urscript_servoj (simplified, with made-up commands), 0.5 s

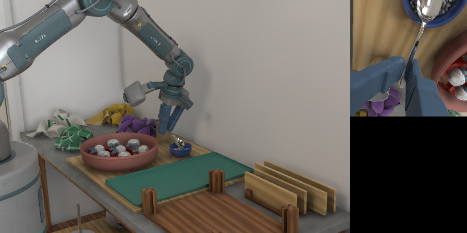R joints -19 55 78 22 53 -102, 618 276 78, -16 27 -95, -96 -29 8, 8. Torso joints 232. Base. Camera 49 -1374 622, 33 90 -28, 93 -36 -4
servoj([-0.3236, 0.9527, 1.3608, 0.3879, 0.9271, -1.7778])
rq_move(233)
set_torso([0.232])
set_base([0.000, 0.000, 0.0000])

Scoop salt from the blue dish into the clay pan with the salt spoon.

servoj([-0.2794, 0.9911, 1.3464, 0.5191, 0.9520, -1.9151])
rq_move(255)
